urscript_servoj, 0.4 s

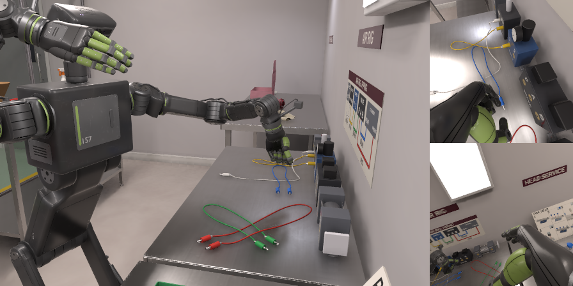R joints 101 63 -34 130 -84 82 -76, 335 -137 481, 21 80 -56, 98 -19 10, 96, tips 15 -12 123, 21 106 124, 4 106 125, -13 107 122, -28 104 102. L joints 63 56 -52 90 54 -100 149, 558 410 114, 54 -24 -81, 36 -80 48, 13, tips 17 -27 106, 18 -67 108, 6 -43 75, -10 -40 66, -21 -39 60. Torso joints 465. Base. Camera 941 -680 520, -51 81 -28, 85 53 0
servoj([1.7577, 1.1019, -0.5897, 2.2766, -1.4661, 1.4323, -1.3248]) # right
rq_move(0) # right
set_thumb([0.015, -0.012, 0.123]) # right
set_index([0.021, 0.106, 0.124]) # right
set_middle([0.004, 0.106, 0.125]) # right
set_ring([-0.013, 0.107, 0.122]) # right
set_little([-0.028, 0.104, 0.102]) # right
servoj([1.1053, 0.9857, -0.9110, 1.5636, 0.9444, -1.7454, 2.5985]) # left
rq_move(222) # left
set_thumb([0.017, -0.027, 0.106]) # left
set_index([0.018, -0.067, 0.108]) # left
set_middle([0.006, -0.043, 0.075]) # left
set_ring([-0.010, -0.040, 0.066]) # left
set_little([-0.021, -0.039, 0.060]) # left
set_torso([0.465])
set_base([0.000, 0.000, 0.0000])

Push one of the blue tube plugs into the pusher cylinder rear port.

servoj([1.7592, 1.1015, -0.5892, 2.2777, -1.4653, 1.4329, -1.3232]) # right
servoj([1.0912, 1.0138, -0.9083, 1.5900, 0.9512, -1.7279, 2.5683]) # left
rq_move(220) # left
set_middle([0.007, -0.043, 0.074]) # left
set_base([0.000, 0.000, 0.0001])
